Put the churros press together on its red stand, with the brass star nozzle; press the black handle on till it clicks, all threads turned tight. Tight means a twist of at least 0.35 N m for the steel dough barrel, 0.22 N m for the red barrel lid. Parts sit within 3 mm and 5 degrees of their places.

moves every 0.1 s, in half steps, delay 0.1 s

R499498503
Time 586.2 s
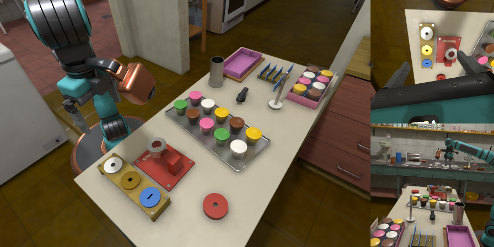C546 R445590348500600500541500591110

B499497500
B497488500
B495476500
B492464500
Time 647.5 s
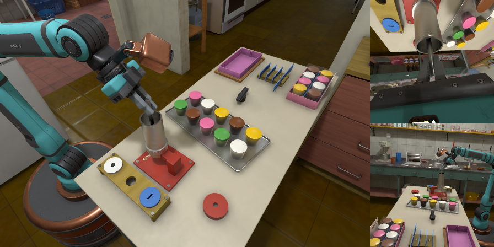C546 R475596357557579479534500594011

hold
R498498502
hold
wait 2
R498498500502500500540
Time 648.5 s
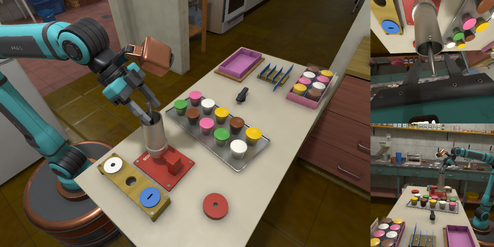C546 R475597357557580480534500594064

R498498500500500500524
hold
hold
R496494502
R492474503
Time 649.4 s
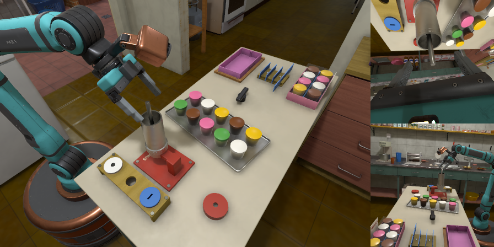C546 R474590357556580481533500594098

R560476442508472530500
R577512428508464538500
R580540424507460544500
R573562429506456546500
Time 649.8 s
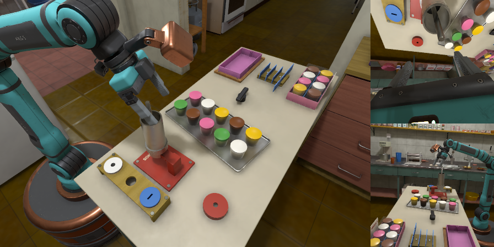C546 R484586348544590492517500599098

R565576433502452548500
R562588435498450546500
R558596437494448544500
R558604437493446539500
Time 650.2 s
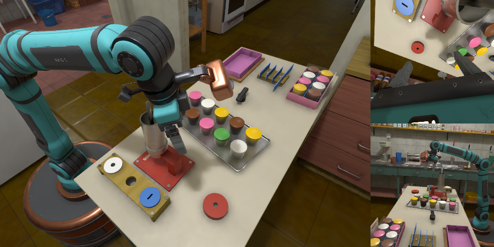C546 R496600336518598502488501599098

R559612438493444531500
R561618439494444521500
R561624441497446509500
R560624443498450504500
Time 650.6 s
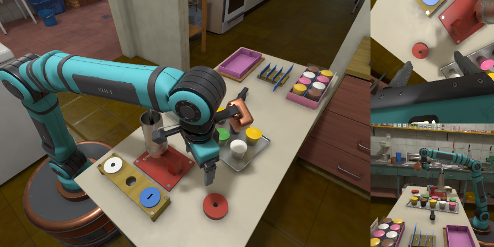C546 R506619325501600501457500590098

R557622449500456500500
R547604459498468499500
R534580470498478499500
R517544485
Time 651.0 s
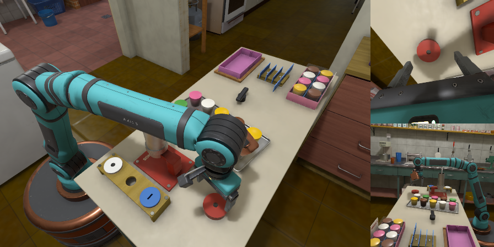C546 R516639316500600500436500577098

hold
hold
hold
hold
hold
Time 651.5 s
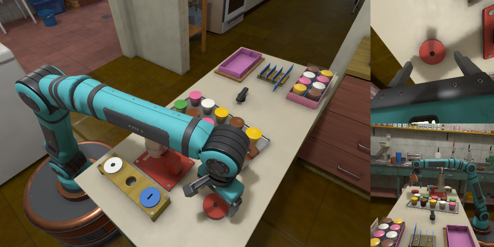C546 R517643315500600500434500575098

R498516499
R497538500
R497556500
R499560502
R499552502
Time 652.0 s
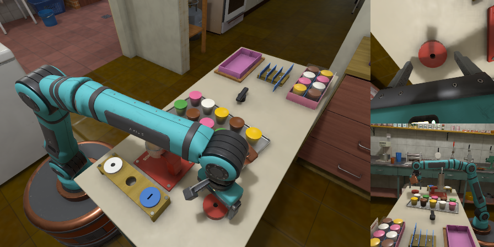C546 R517649315500600500434500575098

R499542502
R499524502
hold
hold
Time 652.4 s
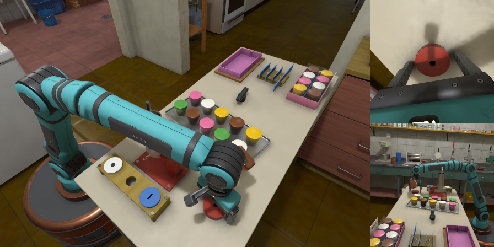C546 R517657315500600500434500575098

hold
R497496500501500498472
hold
hold
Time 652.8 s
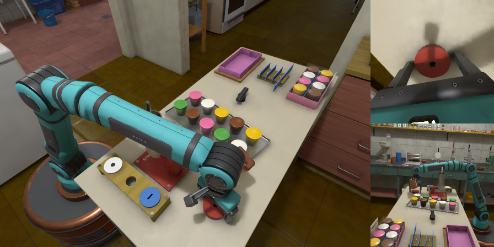C546 R517657315500600500434500575086

hold
R499494501500498500500
R496474502500496500500
R487450502500490500500
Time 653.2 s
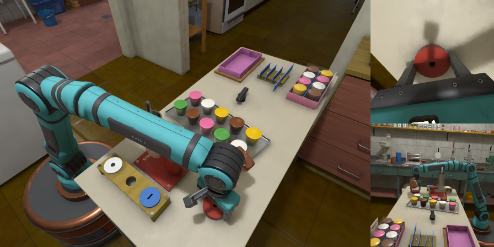C546 R517657315500600500433500575073

R468414503500480500500
R446388502500468500500
R429370503500458500500
R421362505500452500500
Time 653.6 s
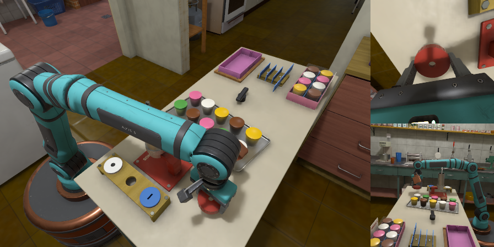C546 R512643315500600500424500565073

R416364511500446500500
R416362516498442501500
R416366523498438501500
R417366530498436501500
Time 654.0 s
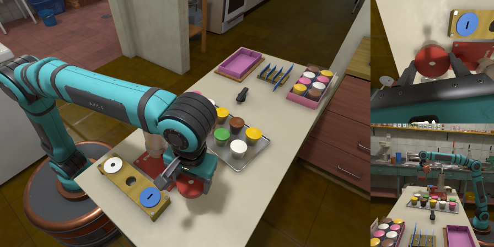C546 R500623317501600500409500542073

R419368540500434500500
R420372551500434502500
R423378568500436502500
R430388586500438502500
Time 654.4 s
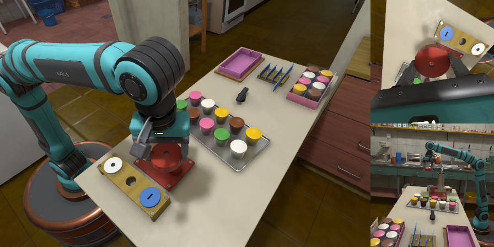C546 R484598324501600500400501500073

R439404607500442500500
R451424626500444500500
R463458637500450500500
R475490635500458500500
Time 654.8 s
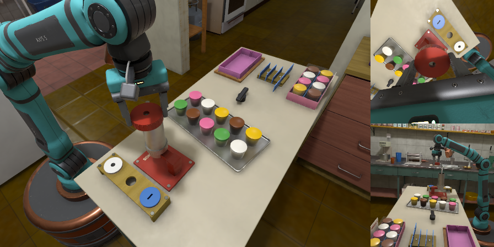C546 R475583342500600500406500466073

R485524602500468500500
R493544561502478501500
R496538525
R499522506
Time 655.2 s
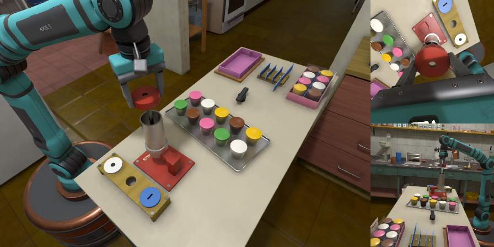C546 R472587358500600500414500449073

hold
hold
hold
R497498501500494500500
R497500501500484500500
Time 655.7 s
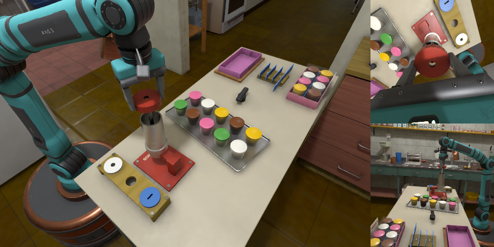C546 R472589358500600500414500449073

R497504501500474500500
R497508501500472500500
R497510500500474500500
R497510500500480500500
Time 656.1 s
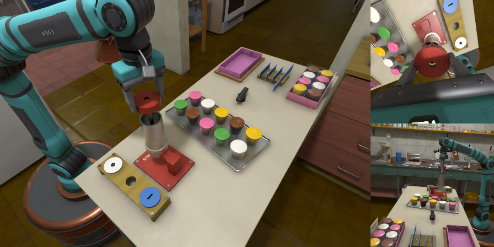C546 R472590358500600500422500437073

R500510500500484500500
R500512500500488500500
R499512501500488500500
R497512500500488500500
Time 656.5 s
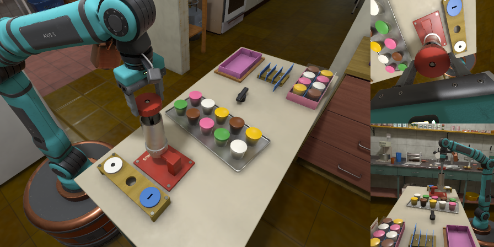C546 R473592358500600500428500430073

R496510501500488500500
R497510500500488500500
R499510501500488500500
R499510501500488500500
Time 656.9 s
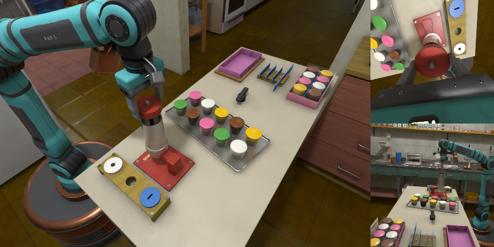C546 R472594358500600501434500425073

R498510501500490500500
R497510500499490498500
R497510500499490498500
R497510500500488500500
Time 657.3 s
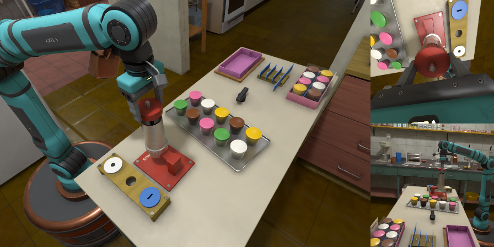C546 R472597358500600500439500421073

R498512501500488500500
R498512501500488500500
R498510501500488500500
R496508501500488500500
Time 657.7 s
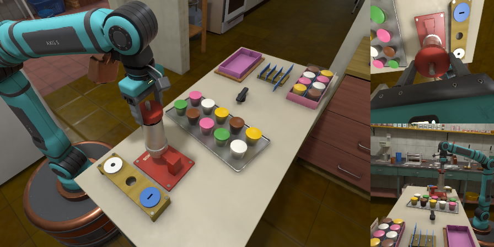C546 R472599358500600500444500417073

R497510499500490500500
R498512501500492500500
R498512501
R498510501
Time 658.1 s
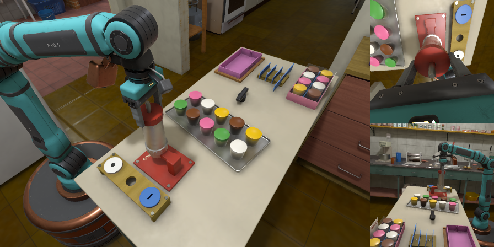C546 R472601358500600500449500414073

R497510502
R497510502
R498498501
hold
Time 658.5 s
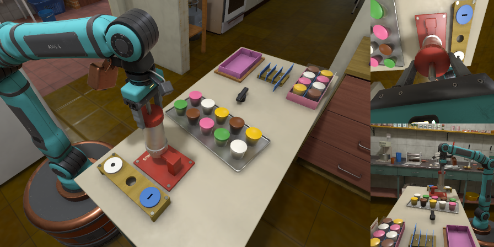C546 R472602358500600500450500414073

hold
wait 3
R498498501500526500500
R498498501500558500500
R498498501500596500500
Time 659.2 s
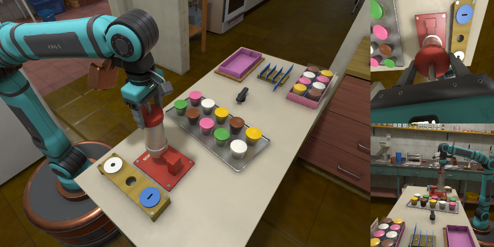C546 R472602358500600500447500415073

R498500501500620500500
R497500500500634500500
R497500501500640500500
R497500501500642500500
